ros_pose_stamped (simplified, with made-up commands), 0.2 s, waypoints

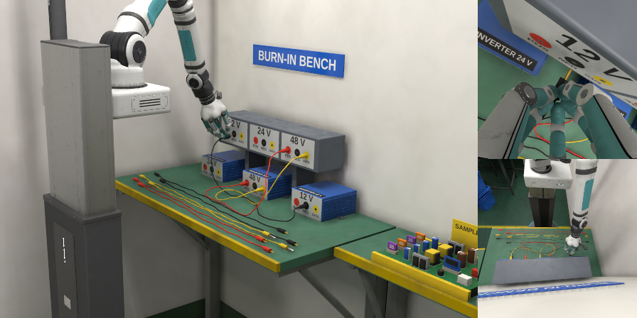R 595 198 209, 45 -4 -89, -35 -93 -14, 8, tips 0 -12 147, 12 -4 148, 7 10 147, -7 11 147, -12 -4 148. Base. Camera -895 -1759 752, 60 76 -25, 78 -62 1
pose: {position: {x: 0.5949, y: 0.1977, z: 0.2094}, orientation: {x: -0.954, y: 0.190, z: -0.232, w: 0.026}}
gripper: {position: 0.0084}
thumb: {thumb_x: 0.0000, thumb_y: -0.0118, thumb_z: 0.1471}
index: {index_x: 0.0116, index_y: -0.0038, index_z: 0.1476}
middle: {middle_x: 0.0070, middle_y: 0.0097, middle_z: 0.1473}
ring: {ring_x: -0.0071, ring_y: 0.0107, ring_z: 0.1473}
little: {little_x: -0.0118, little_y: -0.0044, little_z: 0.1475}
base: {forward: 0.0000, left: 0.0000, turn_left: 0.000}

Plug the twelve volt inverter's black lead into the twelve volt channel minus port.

pose: {position: {x: 0.5949, y: 0.1975, z: 0.2093}, orientation: {x: -0.954, y: 0.190, z: -0.233, w: 0.026}}
gripper: {position: 0.0000}
thumb: {thumb_x: 0.0000, thumb_y: -0.0107, thumb_z: 0.1465}
index: {index_x: 0.0102, index_y: -0.0036, index_z: 0.1471}
middle: {middle_x: 0.0064, middle_y: 0.0089, middle_z: 0.1471}
ring: {ring_x: -0.0051, ring_y: 0.0057, ring_z: 0.1453}
little: {little_x: -0.0079, little_y: -0.0023, little_z: 0.1457}
base: {forward: 0.0001, left: -0.0001, turn_left: 0.000}
